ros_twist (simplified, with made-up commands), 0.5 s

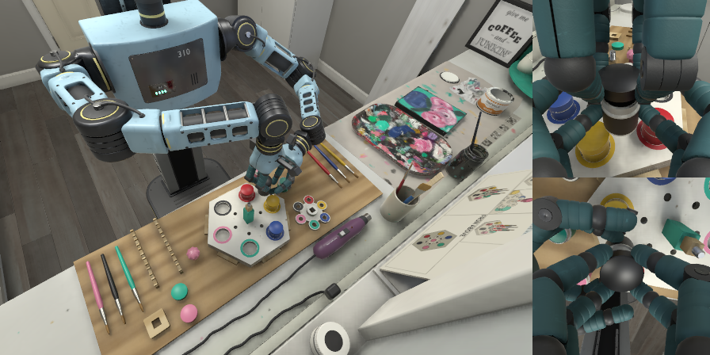R 476 71 142, 0 0 -100, 25 -97 0, 14, tips 19 -15 130, 19 16 130, -19 15 130, -19 -14 130. L 474 76 123, 26 -94 -20, -96 -26 0, 78, tips 19 47 131, 19 -47 131, -19 -24 130, -19 23 130. Base. Camera 789 -194 720, -44 38 -81, 57 82 7

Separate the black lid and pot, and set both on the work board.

right_twist: {linear: {x: 0.099, y: -0.205, z: -0.005}, angular: {x: -0.01, y: 0.00, z: -0.03}}
right_gripper: {position: 0.001}
right_thumb: {thumb_x: 0.000, thumb_y: 0.000, thumb_z: 0.000}
right_index: {index_x: 0.000, index_y: 0.000, index_z: 0.000}
right_middle: {middle_x: 0.000, middle_y: 0.000, middle_z: 0.000}
right_ring: {ring_x: 0.000, ring_y: 0.000, ring_z: 0.000}
left_twist: {linear: {x: -0.080, y: 0.116, z: -0.017}, angular: {x: 0.01, y: 0.00, z: -0.10}}
left_gripper: {position: 0.078}
left_thumb: {thumb_x: 0.000, thumb_y: 0.000, thumb_z: 0.000}
left_index: {index_x: 0.000, index_y: 0.000, index_z: 0.000}
left_middle: {middle_x: 0.000, middle_y: 0.000, middle_z: 0.000}
left_ring: {ring_x: 0.000, ring_y: 0.000, ring_z: 0.000}
cmd_vel: {linear: {x: 0.000, y: 0.000}, angular: {z: 0.000}}
